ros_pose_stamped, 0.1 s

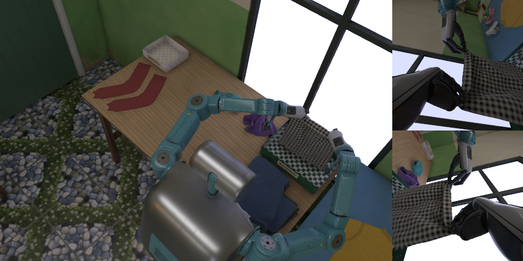R 692 -180 324, 66 2 -75, 40 84 37, 0, tips 15 44 122, 22 55 125, 4 53 124. L 690 10 323, 66 2 -75, -42 84 -35, 0, tips 16 -42 123, 22 -56 125, 4 -56 125. Base. Camera -335 -300 1538, 43 38 -82, 70 -72 3
right_pose: {position: {x: 0.6917, y: -0.1805, z: 0.3236}, orientation: {x: 0.262, y: 0.897, z: 0.110, w: 0.338}}
right_gripper: {position: 0.0000}
right_thumb: {thumb_x: 0.0153, thumb_y: 0.0444, thumb_z: 0.1222}
right_index: {index_x: 0.0216, index_y: 0.0550, index_z: 0.1253}
right_middle: {middle_x: 0.0040, middle_y: 0.0534, middle_z: 0.1237}
left_pose: {position: {x: 0.6904, y: 0.0096, z: 0.3234}, orientation: {x: -0.272, y: 0.894, z: -0.093, w: 0.343}}
left_gripper: {position: 0.0000}
left_thumb: {thumb_x: 0.0164, thumb_y: -0.0415, thumb_z: 0.1228}
left_index: {index_x: 0.0219, index_y: -0.0555, index_z: 0.1255}
left_middle: {middle_x: 0.0041, middle_y: -0.0557, middle_z: 0.1248}
base: {forward: 0.0000, left: 0.0000, turn_left: 0.000}

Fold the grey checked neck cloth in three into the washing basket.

right_pose: {position: {x: 0.6763, y: -0.1807, z: 0.3091}, orientation: {x: 0.263, y: 0.905, z: 0.101, w: 0.319}}
right_thumb: {thumb_x: 0.0170, thumb_y: 0.0586, thumb_z: 0.1161}
right_index: {index_x: 0.0197, index_y: 0.0421, index_z: 0.1200}
right_middle: {middle_x: 0.0043, middle_y: 0.0495, middle_z: 0.1218}
left_pose: {position: {x: 0.6749, y: 0.0095, z: 0.3089}, orientation: {x: -0.274, y: 0.902, z: -0.086, w: 0.323}}
left_thumb: {thumb_x: 0.0172, thumb_y: -0.0571, thumb_z: 0.1164}
left_index: {index_x: 0.0203, index_y: -0.0423, index_z: 0.1201}
left_middle: {middle_x: 0.0044, middle_y: -0.0498, middle_z: 0.1218}
